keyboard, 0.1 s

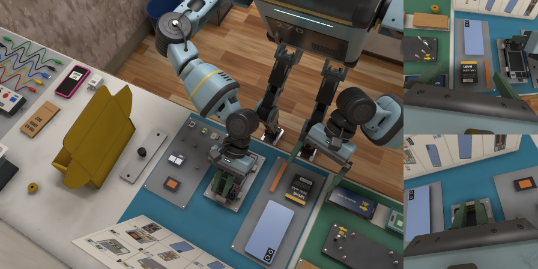R -49 933 341, -33 75 -57, -86 0 50, 19. L 190 876 357, -44 77 -47, -73 0 68, 110. Base. Camera 1836, -10 87 49, 99 11 0

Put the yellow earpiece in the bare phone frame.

R> f2 w1 x1
